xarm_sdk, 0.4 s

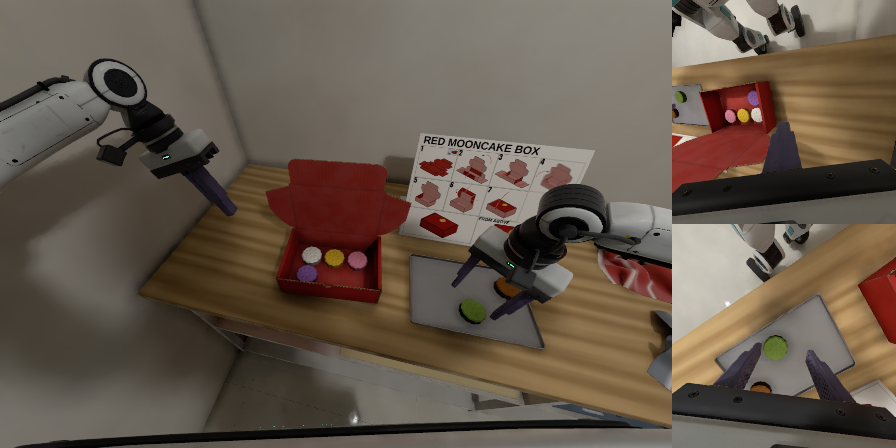R 348 -315 888, 0 0 -100, 81 59 1, 80. L 522 228 1001, -5 -34 -94, 15 93 -34, 0. Base. Head -2 48. Camera 148 -3 1356, 67 -2 -74, -3 -100 0
right.set_servo_cartesian([347.6, -314.8, 887.6, 179.7, -0.1, 126.0])
right.set_gripper_position(530)
left.set_servo_cartesian([521.6, 228.4, 1000.8, -160.1, 0.0, 171.0])
left.set_gripper_position(0)
base.move(0.0, 0.0, 0.0)
head.move(-1.8, 48.0)

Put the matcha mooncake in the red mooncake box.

right.set_servo_cartesian([340.1, -341.0, 881.4, 180.0, 0.1, 125.9])
left.set_servo_cartesian([521.7, 228.5, 1000.7, -160.2, 0.0, 171.0])
left.set_gripper_position(2)
